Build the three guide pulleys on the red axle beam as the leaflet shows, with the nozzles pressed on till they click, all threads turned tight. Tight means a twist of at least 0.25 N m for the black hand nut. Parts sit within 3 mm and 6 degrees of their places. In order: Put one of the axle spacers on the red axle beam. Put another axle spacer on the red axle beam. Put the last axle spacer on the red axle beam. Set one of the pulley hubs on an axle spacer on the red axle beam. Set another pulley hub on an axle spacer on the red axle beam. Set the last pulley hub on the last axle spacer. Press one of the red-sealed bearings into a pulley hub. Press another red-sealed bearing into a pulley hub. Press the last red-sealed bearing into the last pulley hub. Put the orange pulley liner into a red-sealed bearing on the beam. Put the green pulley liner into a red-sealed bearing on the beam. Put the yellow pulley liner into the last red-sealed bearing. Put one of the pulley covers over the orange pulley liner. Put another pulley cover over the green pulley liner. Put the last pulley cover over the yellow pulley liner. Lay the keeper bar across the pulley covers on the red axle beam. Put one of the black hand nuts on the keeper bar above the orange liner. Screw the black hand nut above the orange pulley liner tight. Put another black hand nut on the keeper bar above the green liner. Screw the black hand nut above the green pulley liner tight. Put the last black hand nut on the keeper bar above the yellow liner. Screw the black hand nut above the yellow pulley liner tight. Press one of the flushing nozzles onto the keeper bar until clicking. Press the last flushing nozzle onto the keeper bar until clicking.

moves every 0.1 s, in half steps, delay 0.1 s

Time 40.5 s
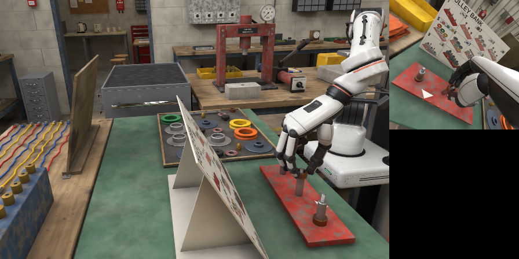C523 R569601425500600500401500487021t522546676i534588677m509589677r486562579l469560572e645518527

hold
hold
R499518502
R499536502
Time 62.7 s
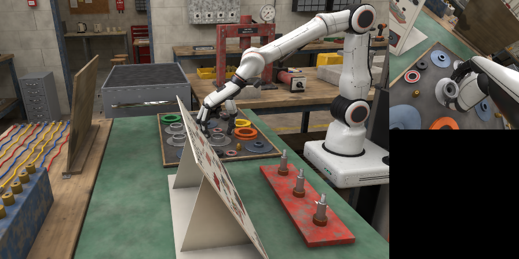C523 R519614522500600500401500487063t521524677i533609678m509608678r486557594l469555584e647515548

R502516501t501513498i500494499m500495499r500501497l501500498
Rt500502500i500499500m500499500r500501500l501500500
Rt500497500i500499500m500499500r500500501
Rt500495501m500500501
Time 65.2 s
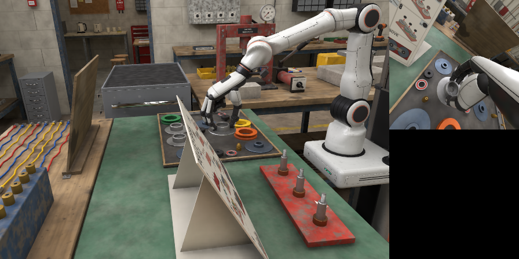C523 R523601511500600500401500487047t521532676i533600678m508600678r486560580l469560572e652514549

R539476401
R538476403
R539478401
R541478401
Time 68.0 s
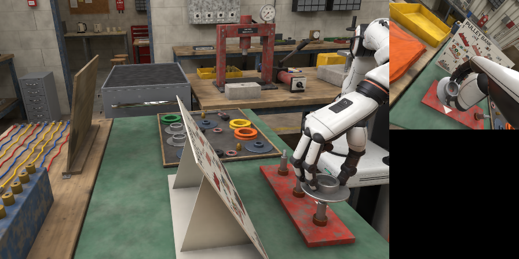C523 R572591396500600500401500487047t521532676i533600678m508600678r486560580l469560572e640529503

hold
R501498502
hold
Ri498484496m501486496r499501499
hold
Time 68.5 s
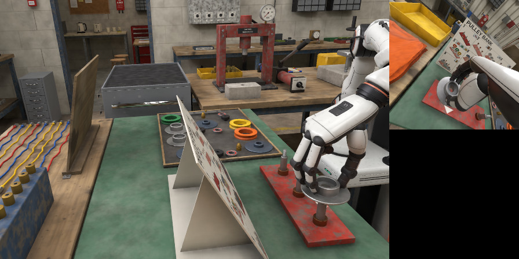C523 R573592396500600500401500487047t521532676i533600678m508600678r486560580l469560572e640529503

hold
hold
R499496504
hold
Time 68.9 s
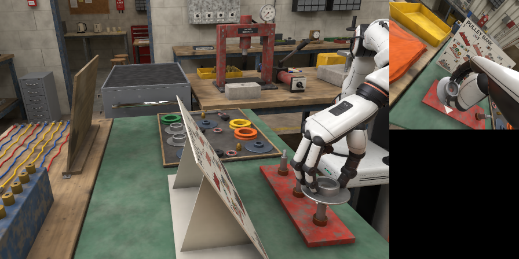C523 R573592396500600500401500487047t521532676i533599678m510600678r485561579l469560572e640529503

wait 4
R501496502
hold
hold
R501514502
R503528503
R503532505
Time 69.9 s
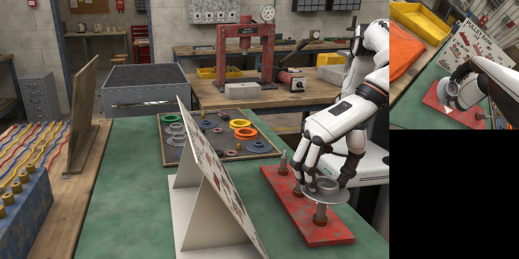C523 R572593396500600500401500487047t521532676i533599678m510600678r485561579l469560572e640529503

R501524504
R499518502
R499512502
R501506502
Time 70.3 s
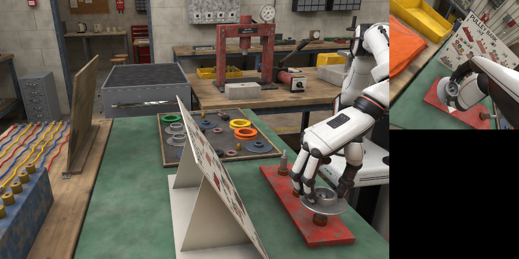C523 R573600396500600500401500487047t521532676i533599678m510600678r485561579l469560572e640529503

hold
hold
hold
R501518502
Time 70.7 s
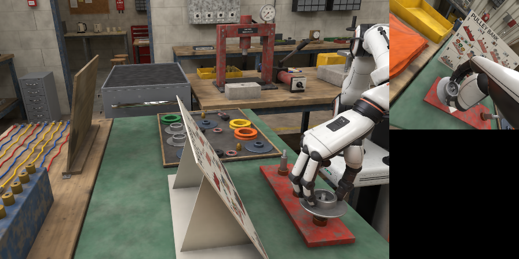C523 R573601396500600500401500487047t521532676i533599678m510600678r485561579l469560572e640529503

R501540502
R501544502
R501532502
R501514502
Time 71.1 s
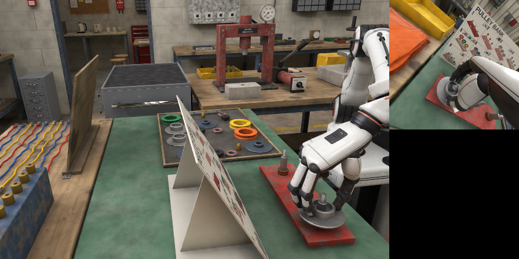C523 R573609396500600500401500487047t521532676i533599678m510600678r485561579l469560572e639530503

hold
R501498502
hold
Rt503522495i499488497m499489497
Rt501507499i499496499m500496499
Rt500499500i500501500m500501500
Rt500499500i500501500
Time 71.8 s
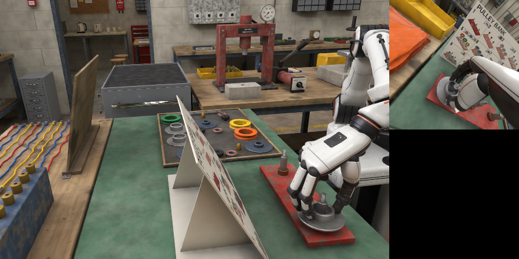C523 R573610396500600500401500487048t521531676i534600678m509601678r485561579l469560572e639530502

R501500502t500499500i500502500m500502500
Rt500498500i500502500m500502500
Rt500495500i500506500m500506500r500499502l500499502
Rt500493500i500507500
Rt501494500i500505500r500497509l501497507
Rt501496500i500501500r500498506l502496506
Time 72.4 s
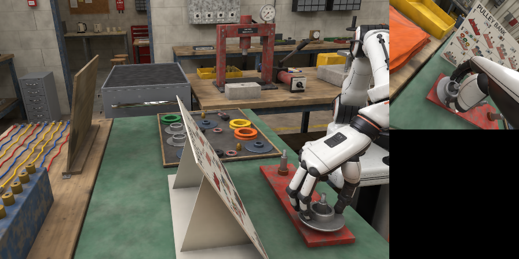C523 R573611396500600500401500487060t521525676i534607678m510607678r486560581l468559573e639530502

Rt501500500m499500500l501498507
Rt500502500r500500503l501499505
R499492502l500501504
R499472502r500500503l501500503
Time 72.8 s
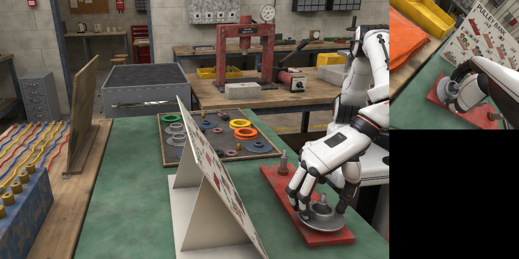C523 R573611396500600500401500487064t522523676i534608678m509608678r486558588l469555581e639530502

R501446502i500501500m500501500r500500503
R501420502r500500503
R498406508r500500503
R481418536500502500500
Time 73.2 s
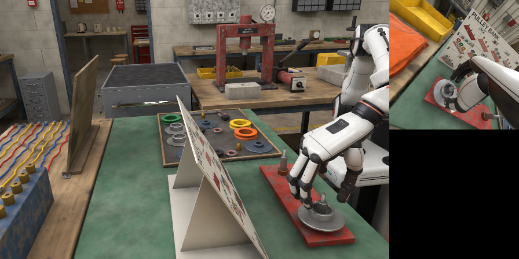C523 R573600396500600500401500487063t521524676i534609678m509609678r486558592l470555584e640529504

R464442567500504500500
R455470587501504498500
R450486594501506498500
R450496596502506501500
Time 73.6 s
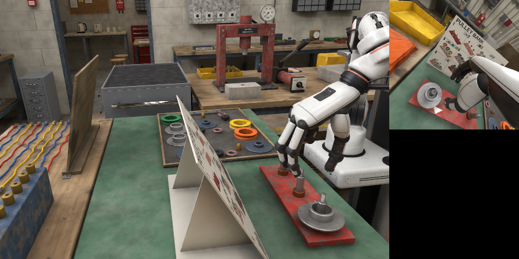C523 R566587409500600500401500489063t521524676i534609678m509609678r486557594l470555584e640524513

R450500596502506501500
R450502596
R448502595502506501500
R450502596
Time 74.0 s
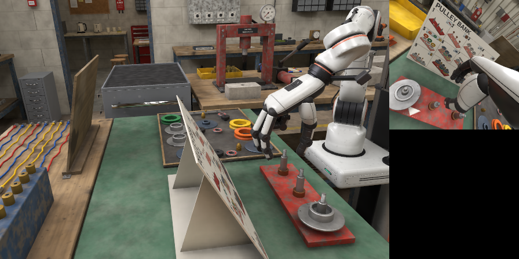C523 R555587429501600500400500493063t521524676i534609678m509609678r486557594l470555584e641519525

R450502596501506502500
R450502596499506502500
R450502596500506500500
R452502595502506501500
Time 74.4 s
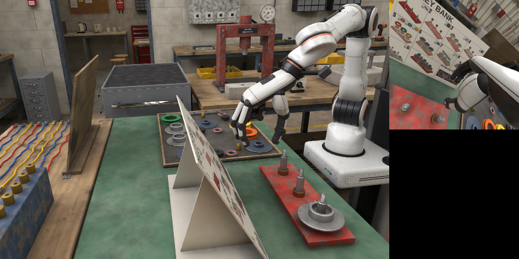C523 R543588450500600499400500497063t521524676i534609678m509609678r486557594l470555584e644516535

R450504594502506501500
R445508592
R441508589
R439510584
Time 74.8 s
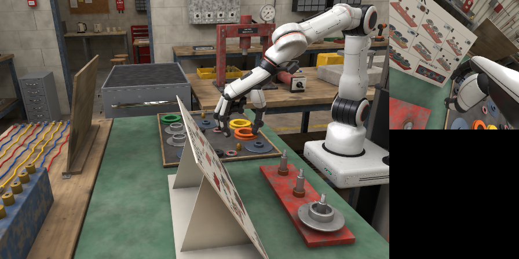C523 R532590471501600499400501500063t521524676i534609678m509609678r486557594l470555584e645515541

R433512581501498502500
R429514580501496502500
R428512579499496502500
R426514577499496502500
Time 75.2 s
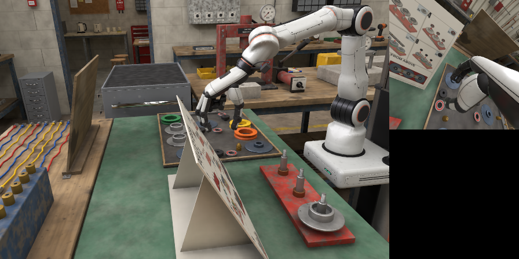C523 R518593489501600500400501498063t521524676i534609678m509609678r486557594l470555584e641516542

R425516572501494502500
R423516572501494502500
R423516572499494502500
R428518565499494502500
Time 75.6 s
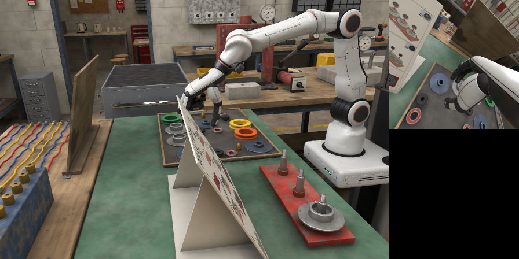C523 R501596505501600500400501494063t521524676i534609678m509609678r486557594l470555584e631518542

R434520558499494504500
R445520549499496504500
R457520540501496502500
R469520529
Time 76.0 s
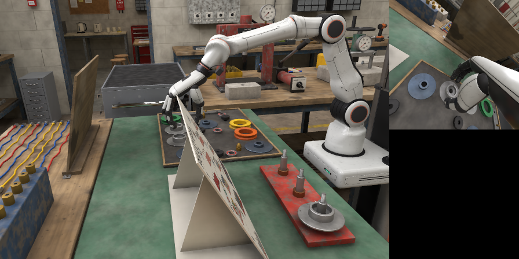C523 R486601518501600500401501489063t521524676i534609678m509609678r486557594l470555584e619523544

R478520519499498502500
R488518513
R494514507
R497512503
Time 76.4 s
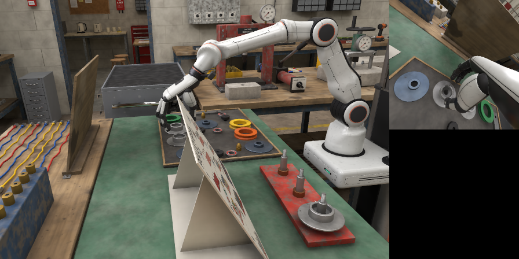C523 R481606523501600500401501487063t521524676i534609678m509609678r486557594l470555584e614525545

R499508502
hold
hold
hold
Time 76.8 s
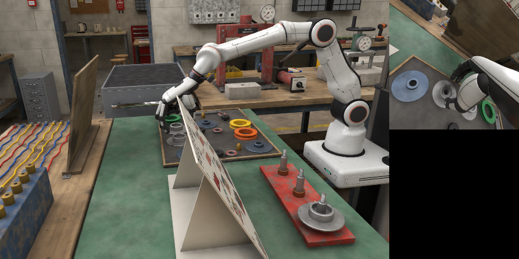C523 R480608524500600500401500487063t521524676i534609678m509609678r486557594l470555584e613525545

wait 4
R502500499
hold
hold
hold
R506512502
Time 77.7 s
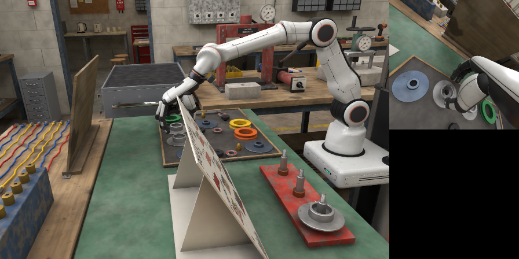C523 R480608523500600500401500487063t521524676i534609678m509609678r486557594l470555584e613525545

R508528500
R506534500
R504532501t500503500i500497500m500497500
R502524501t500504500i500498500m500498499
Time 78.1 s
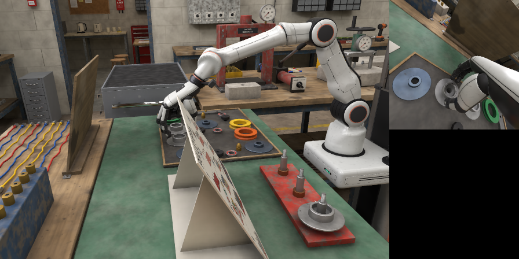C523 R481613523500600500401500487063t521524676i534609678m509609678r486557594l470555584e613526545

R502514501t501513498i499494499m500493498r500500497l500500498
R502506501t500501500i500499500m500499500r500499500l500500501
Rt500509498i500494499m500494499r500500498l500500498
Rt500506500i500496500m500497500r500500496l501501496
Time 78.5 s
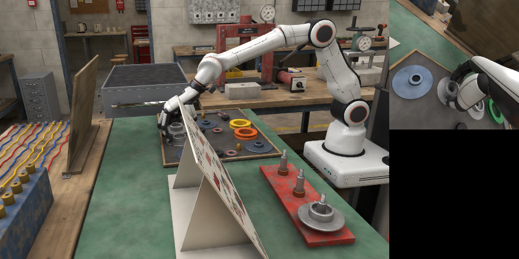C523 R481617523500600500401500487052t522531676i533605678m509604677r486557592l470555583e612526545

Rt500509499i500495500m500496499l501501496
Rt501517497i499493499m500492498r500500496l501501496
Rt502525494i499489498m500488497r500501496l501501497
Rr500501496l501501497
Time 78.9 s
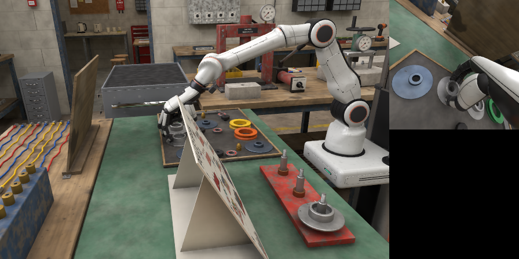C523 R481617523500600500401500487048t522533676i534601678m509603677r486557588l470556580e612526545

Rt502527493i499487497m500485496r500501496l500501497
Rt502528493i498486497r500501496l500501497
Rr500501496l500501497
R502496501l500501497
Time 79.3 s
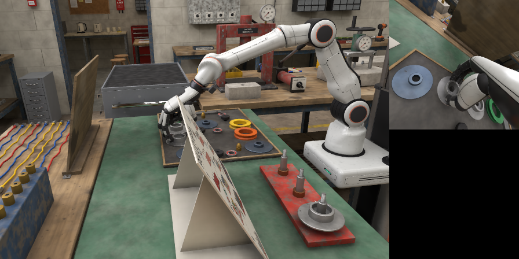C523 R481617523500600500401500487046t522534676i534600677m509602677r486558583l470558575e612526545

R502478501r499502498
R504454499
R520430487
R540426470499498502500
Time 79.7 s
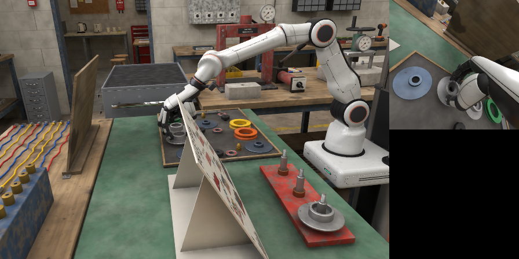C523 R481613523500600500401500487046t522534676i533600677m509602677r486560580l469559573e614525545

R560438450
R576456438501498498500
R584470430
R587476429501498498500
